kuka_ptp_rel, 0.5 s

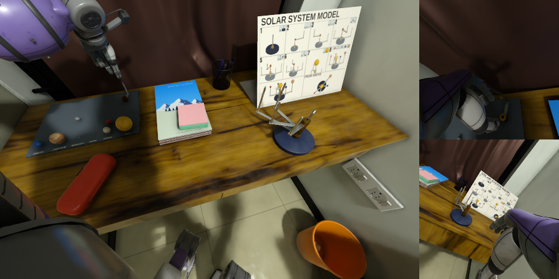R joints 129 111 -83 128 113 -50 -23, 399 -337 201, 21 15 -97, 79 56 26, 96, tips 15 -12 123, 21 106 124, 4 106 125, -13 107 122. L joints 105 92 -67 105 55 -90 86, 436 565 139, 0 -1 -100, -27 -96 1, 33, tips 15 -23 124, 24 -71 126, 6 -71 125, -10 -40 66. Torso joints 298. Base. Head 30 55. Camera 182 36 418, 50 29 -82, 50 -87 0

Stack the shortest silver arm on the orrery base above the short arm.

R: PTP_REL {A1 0.01, A2 0.05, A3 0.00, A4 0.01, A5 0.04, A6 -0.01, A7 -0.05}
L: PTP_REL {A1 -6.91, A2 -0.70, A3 -4.89, A4 -4.31, A5 -2.84, A6 8.85, A7 7.52}
L: GRIP(33.6)
